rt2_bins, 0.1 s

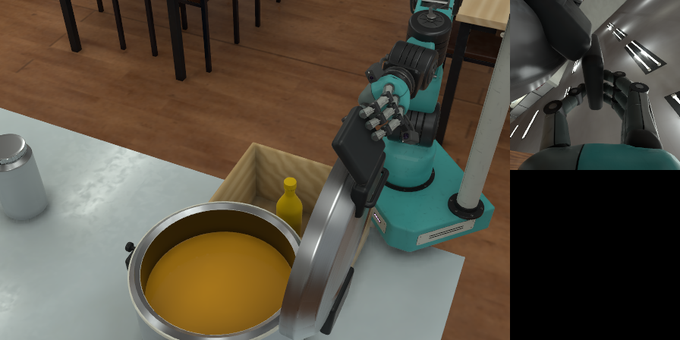R 417 414 694, 75 65 12, -58 56 59, 17, tips 0 -16 121, 19 15 123, 0 15 123, -19 15 123. Camera 809 1057 1302, -24 -69 -69, -94 34 -1

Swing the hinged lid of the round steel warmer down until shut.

0 138 118 129 134 134 127 250 128 128 128 128 128 128 128 128 128 128 128 128
